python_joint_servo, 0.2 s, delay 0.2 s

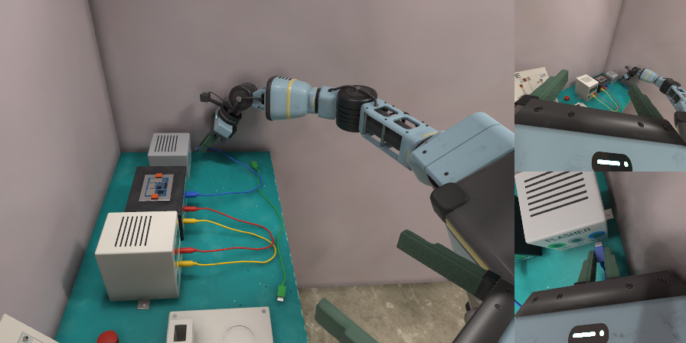R joints 84 84 -58 56 -76 51 -25, 503 -775 835, 56 -10 -82, -17 -99 1, 16. L joints 120 43 -51 137 61 -48 -131, 418 10 1207, 48 -87 -7, -88 -48 0, 110. Torso joints 334. Base. Camera 573 180 1469, -20 -77 -61, -98 21 5
right.servo_j([1.466, 1.471, -1.010, 0.984, -1.326, 0.883, -0.439])
right.gripper.move(0.016)
left.servo_j([2.092, 0.751, -0.891, 2.383, 1.070, -0.833, -2.295])
left.gripper.move(0.110)
torso.move(0.334)
base.move(0.000, 0.000, 0.000)

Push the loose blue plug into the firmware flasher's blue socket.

right.servo_j([1.553, 1.349, -0.977, 0.820, -1.415, 0.951, -0.489])
right.gripper.move(0.000)
left.servo_j([2.091, 0.748, -0.893, 2.378, 1.069, -0.832, -2.297])
